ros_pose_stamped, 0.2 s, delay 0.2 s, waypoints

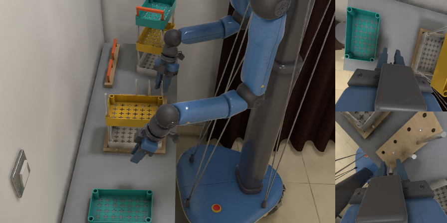R 331 -113 95, 22 26 -94, 77 -64 0, 30. L 478 298 153, 46 -7 -89, -15 -99 0, 22. Base. Camera 532 1216 1264, -12 -71 -70, -99 14 3
right_pose: {position: {x: 0.3306, y: -0.1128, z: 0.0946}, orientation: {x: -0.892, y: -0.419, z: -0.155, w: 0.072}}
right_gripper: {position: 0.0297}
left_pose: {position: {x: 0.4777, y: 0.2984, z: 0.1528}, orientation: {x: 0.969, y: -0.074, z: 0.237, w: 0.018}}
left_gripper: {position: 0.0221}
base: {forward: 0.0000, left: 0.0000, turn_left: 0.000}

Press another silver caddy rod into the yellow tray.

right_pose: {position: {x: 0.3303, y: -0.1129, z: 0.0948}, orientation: {x: -0.892, y: -0.419, z: -0.154, w: 0.072}}
right_gripper: {position: 0.0000}
left_pose: {position: {x: 0.4778, y: 0.2983, z: 0.1532}, orientation: {x: 0.970, y: -0.074, z: 0.231, w: 0.018}}
base: {forward: -0.0002, left: 0.0000, turn_left: 0.000}
